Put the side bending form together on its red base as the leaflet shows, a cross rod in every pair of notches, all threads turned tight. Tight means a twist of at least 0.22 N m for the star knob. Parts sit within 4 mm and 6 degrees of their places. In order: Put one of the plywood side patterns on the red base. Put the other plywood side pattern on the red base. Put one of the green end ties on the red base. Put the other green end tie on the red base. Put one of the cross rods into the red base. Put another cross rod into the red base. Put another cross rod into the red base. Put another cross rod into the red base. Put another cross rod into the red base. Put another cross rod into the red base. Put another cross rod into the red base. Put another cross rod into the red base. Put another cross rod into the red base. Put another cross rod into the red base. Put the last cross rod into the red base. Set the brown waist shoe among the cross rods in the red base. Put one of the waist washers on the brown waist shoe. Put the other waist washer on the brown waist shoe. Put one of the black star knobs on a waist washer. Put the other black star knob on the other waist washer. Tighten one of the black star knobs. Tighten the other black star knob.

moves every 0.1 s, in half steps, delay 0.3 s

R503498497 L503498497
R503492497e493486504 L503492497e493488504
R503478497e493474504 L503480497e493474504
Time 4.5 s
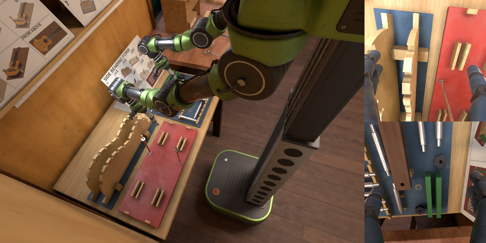C556 R452726481500600500407500538126t500425646i512574647m488574647e511639456 L426725406500600500593500462126t500575645i512426647m488426647e478640367

R503464497e494460503 L503464497e494460503
R504458499e494452503 L503458497e493452504
R504464499e493458504 L503464497e493458504
Re493472504 Le493472504
L503490497
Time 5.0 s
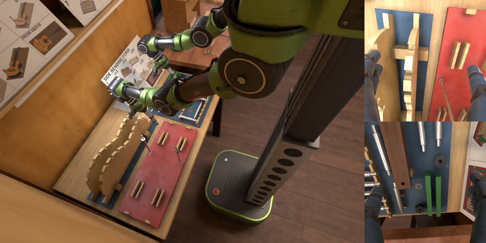C556 R452722481500600500407500538126t500425646i512574647m488574647e512636456 L426722407500600500593500462126t500575645i512426647m488426647e478636366

hold
hold
hold
hold
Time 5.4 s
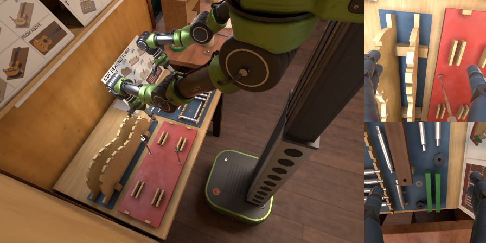C556 R452719481500600500407500538126t500425646i512574647m488574647e511633457 L426719406500600500593500462126t500575645i512426647m488426647e477634366

hold
R503498497500494503500t500508500i500492500m500492500 L507500502506498500500t500491500i500509500m500509500
R500500497500488503500t500512500i500488500m500488500 L510502508511498501500t500488500i500512500m500512500
R499502499500476506500t500511500i500489500m500489500 L516506515524494500500t500488500i500511500m500511500
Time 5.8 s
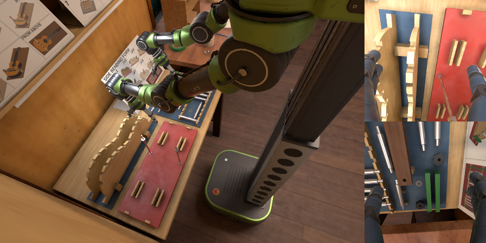C556 R452719481500600500407500538126t500425646i512574647m488574647e511633456 L426719406500600500593500462126t500575645i512426647m488426647e478634366

R494502500500466508500t500510499i500490499m500490499 L523508522535492500500t500489499i500511499m500511499
R496502501499458511500t500511500i500489500m500489500 L530506524544492501500t500489500i500511500m500511500
R496502501499454511500t500511500i500489500m500489500 L536500524548492502500t500489500i500511500m500511500
R499500501498452510500t500512500i500488500m500488500 L540490520549494504500t500488500i500512500m500512500
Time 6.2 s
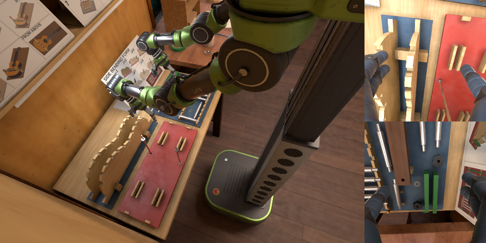C556 R451720481498600499404498528106t500438646i512561647m488561647e512634456 L428720409500600510594503465106t500562646i512439647m488439647e481638363

R499498501500450508500t500511500i500489500m500489500 L544484516551494505500t500488500i500512500m500512500
R499498501500450508500t500511500i500489500m500489500 L552474510551496508500t500489500i500512500m500512500
R500498500500450506500t500511500i500488500m500488500 L559466503550498511500t500488500i500512500m500512500
R501496501500450506500t500512500i500488500m500488500 L571456492550502514500t500488500i500512500m500512500
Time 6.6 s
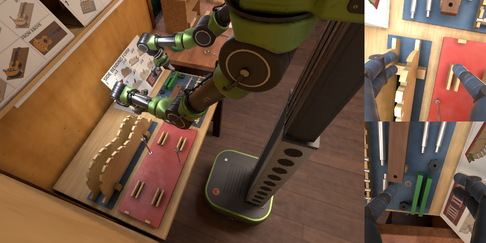C556 R450720481492600497400492503078t500451646i512547647m488547647e514637454 L434720413497594535595514471078t500548646i512453647m488453647e491647354

R504496502500448503500t500512500i500488500m500488500 L582448483547504517500t500488500i500512500m500512500
R507494502500448503500t500512500i500488500m500488500 L595440468544508522500t500489500i500512500m500512500
R508492503501450501500t500504499i500497499m500497499 L606434456540512526500t500492498i500506499m500506499
R510492505500450500500t500514496i500489497m500489497 L613436443531516528500t500497500i500503500m500503500
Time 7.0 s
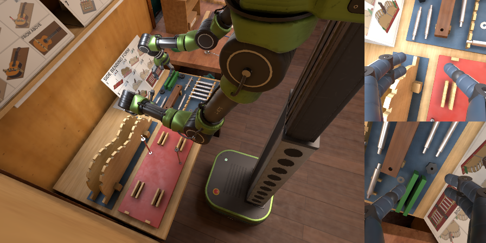C556 R450720482491599494404489475052t500465646i512534647m488534647e517639452 L443713414492581559593527476050t500534646i512467647m488467647e507656343

R511490506500450500500t500504499i500497499m500497499 L617442432523518531500t500493498i500505499m500505499
R511488506501450499500t500512497i500490498m500490498 L617454421511520533500t500486496i500511497m500511497
R512488508501450499500t500497502i500501502m500501502 L615468412501520534500t500497500i500503500m500503500
R514486509503448497500t500503500i500498500m500498500 L608486405487522533500t500504502i500498501m500498501
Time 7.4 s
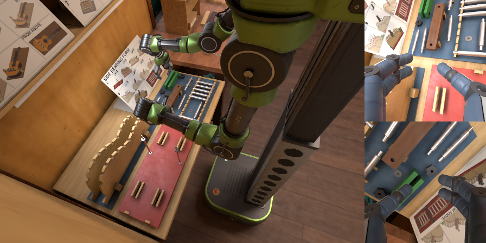C556 R451719482492599491414489450030t500477644i512524645m488524645e520642450 L460703406485567573586545477036t500527645i512474646m488474646e530660330

R514484512503448497500t500494502i500503501m500503501 L600502396477522531500t500508503
R514482512503448497500 L588518391468522527500
R513480515503450497500t500496501i500502501m500502501 L575534389462520524500
R513478515503450497500 L562546390458518519500
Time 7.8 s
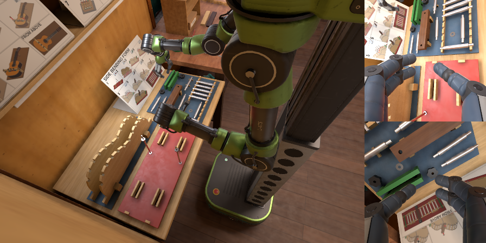C556 R453717484496599490432490428028t500478644i512523646m488523646e524645448 L477700392482566573573558466031t500524645i512476646m488476646e552657319

R515476516503450497500 L554558389454516515500
R513474518501450499500 L545566389451516512500
R513474518503450500500 L542574389450514507500
R509472519501450501500 L539582392450514505500
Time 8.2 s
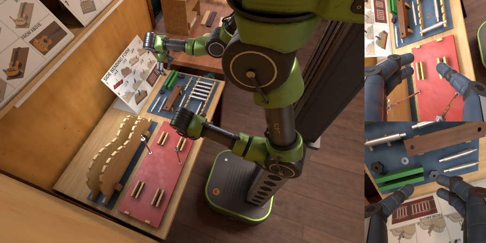C556 R455714486500600491454492411034t500474645i512525647m488525647e528647447 L488706374480578560562557446034t500526646i512475647m488475647e565652312

R508472517501450504500 L538588393450512502500
R505470517500450506500 L536594397453512499500
R503472516498448507500 L536600400455510498500
R499474514498448507500 L537606407459508497500
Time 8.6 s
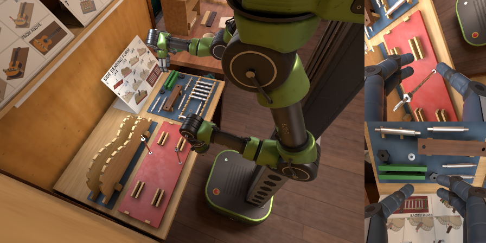C556 R456710489502600492480492402034t500474645i512525647m488525647e532650446 L494719357482590539555542428034t500526646i512475647m488475647e571649309

R498478513498450507500 L538610414463508495500
R496480514497450506500 L541614423468504494500
R495484515497450506500 L546618431472502493500
R495488515497450503500 L553622439476498492500
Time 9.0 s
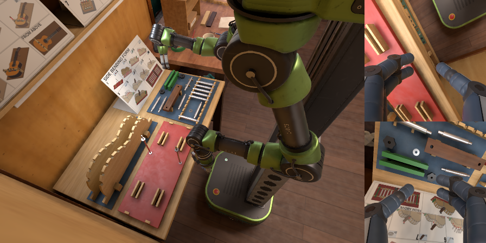C556 R456706491501600491508491401034t500474645i512525647m488525647e537652446 L500736341485597519552524418034t500526646i512475647m488475647e572648309

R496494514500454500500 L558622448482494492500
R498496513501462499500 L563622456486490491500
R500498508501472499500 L570622464492484491500
L576620471496476490500
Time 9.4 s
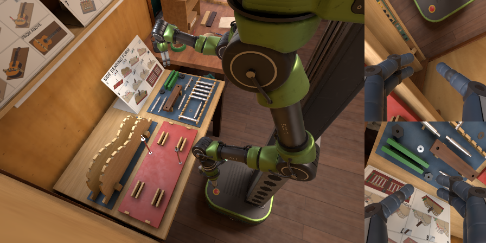C556 R455704494503599490535490407034t500474645i512525647m488525647e538652447 L507755331489599506553510416034t500526646i512475647m488475647e569650311

R503500503500492500500 L583618479499468490500
L587610486502462490500
L587600492502456490500
L584586494502452493500
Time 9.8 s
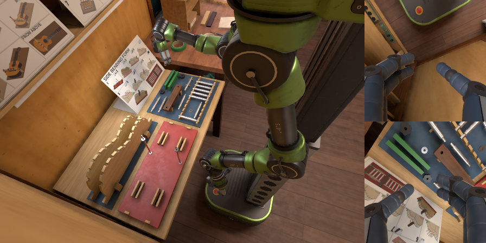C556 R455704495504600491546490412034t500474645i512525647m488525647e539652448 L517772326493600501560505420034t500526646i512475647m488475647e564653313

R501498499 L579572498500450494500
L572558499500450494500
L564546502499454496500
L550532501499462496500
